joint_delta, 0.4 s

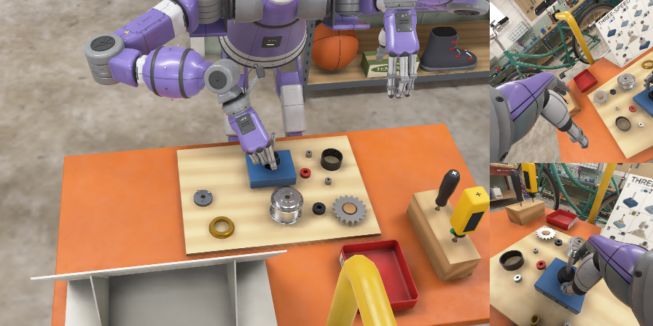R joints 117 55 -79 126 65 -63 73, 497 -66 79, -7 36 -93, 98 18 0, 29, tips 15 17 124, 15 78 126, 6 43 71, -10 41 62. L joints 153 51 -75 110 89 -100 59, 482 174 303, 0 0 -100, -100 0 0, 96, tips 15 12 123, 21 -106 124, 4 -106 125, -13 -107 122. Torso joints 322. Camera 1424 -242 1119, -66 8 -75, 10 99 2

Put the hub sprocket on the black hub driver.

R532501531404627507340531t500479500i500520500m500500503r500499504 L499500500499500501499500
